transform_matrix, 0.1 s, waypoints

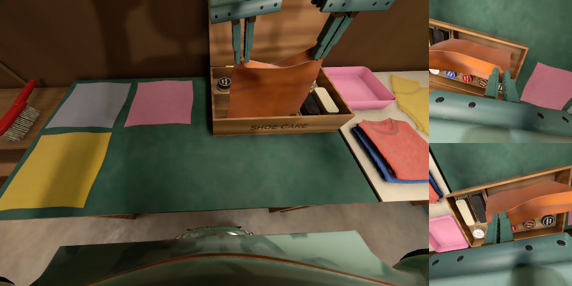R 523 -248 1025, -1 -1 -100, 0 100 -1, 3. L 519 -77 1022, 0 -14 -99, 0 99 -14, 8. Base. Head -3 60. Camera 207 -3 1195, 50 -2 -87, -5 -100 0
right matrix: -1.000 -0.003 -0.010 0.523 -0.003 1.000 -0.007 -0.248 0.010 -0.007 -1.000 1.025; gripper: 0.003
left matrix: -1.000 0.000 0.005 0.519 -0.001 0.990 -0.141 -0.077 -0.005 -0.141 -0.990 1.022; gripper: 0.008
base: 0.000 0.000 0.000
head: -0.046 1.049

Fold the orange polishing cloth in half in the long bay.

right matrix: -1.000 -0.008 -0.013 0.516 -0.008 1.000 -0.004 -0.248 0.013 -0.004 -1.000 1.026; gripper: 0.000
left matrix: -1.000 -0.003 0.009 0.513 -0.004 0.989 -0.147 -0.076 -0.008 -0.147 -0.989 1.023; gripper: 0.007
head: -0.046 1.047
